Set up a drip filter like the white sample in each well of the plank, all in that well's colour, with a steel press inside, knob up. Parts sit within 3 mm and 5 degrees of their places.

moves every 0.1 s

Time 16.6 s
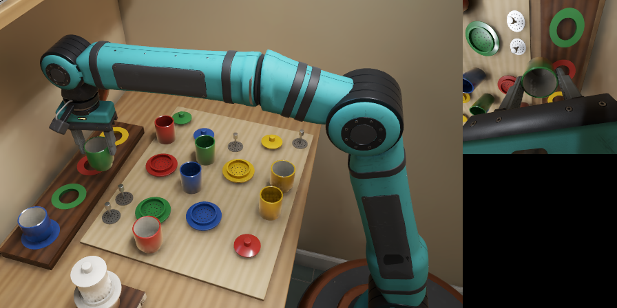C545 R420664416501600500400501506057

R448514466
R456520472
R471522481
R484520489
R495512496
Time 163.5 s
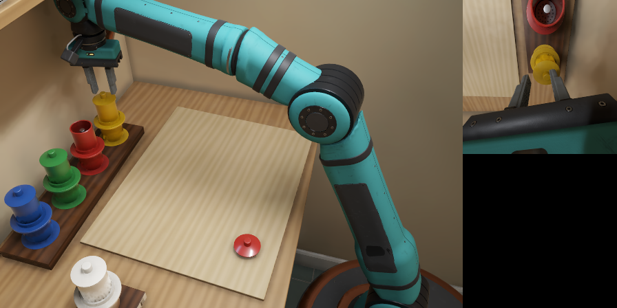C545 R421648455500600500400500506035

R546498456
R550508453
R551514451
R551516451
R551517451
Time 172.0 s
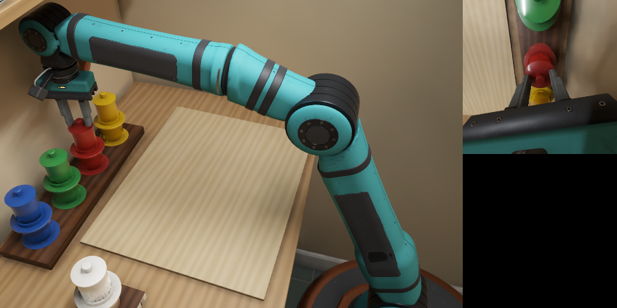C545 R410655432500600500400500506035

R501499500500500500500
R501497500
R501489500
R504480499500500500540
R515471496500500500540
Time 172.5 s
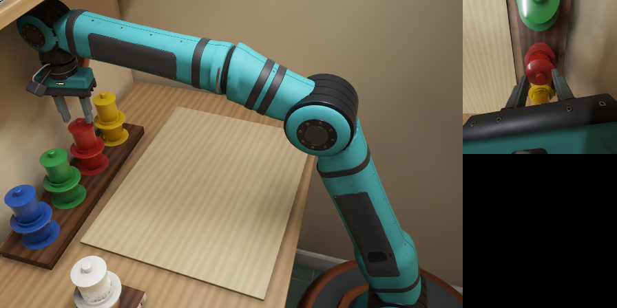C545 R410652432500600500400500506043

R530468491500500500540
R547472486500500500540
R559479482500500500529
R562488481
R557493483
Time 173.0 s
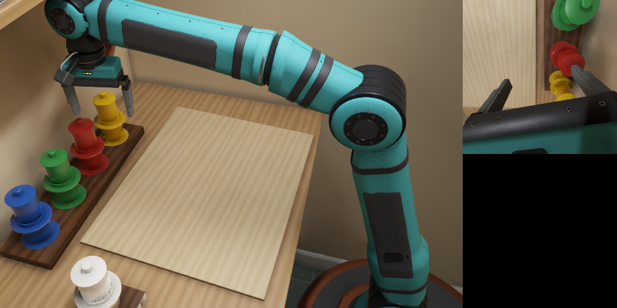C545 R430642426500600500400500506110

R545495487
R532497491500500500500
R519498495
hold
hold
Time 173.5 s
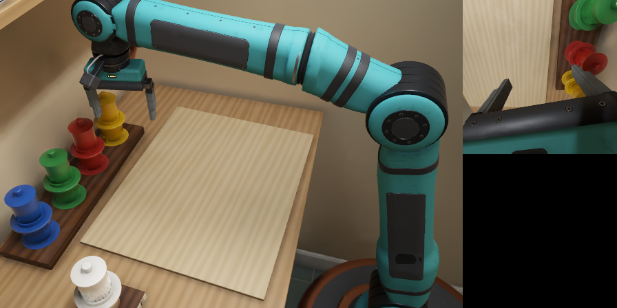C545 R441642423500600500400500506110

R501498500
hold
hold
hold
hold
hold
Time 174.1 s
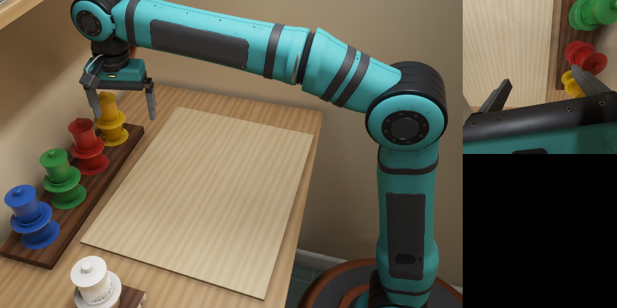C545 R441642423500600500400500506110

hold
hold
hold
hold
hold
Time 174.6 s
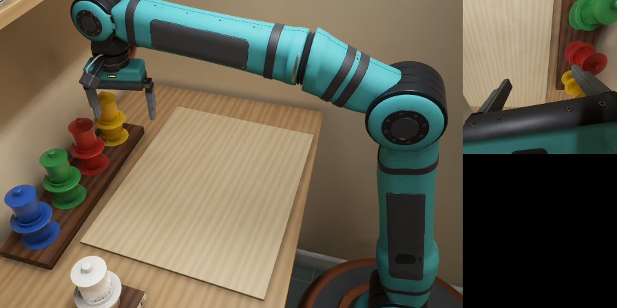C545 R441642423500600500400500506110

done
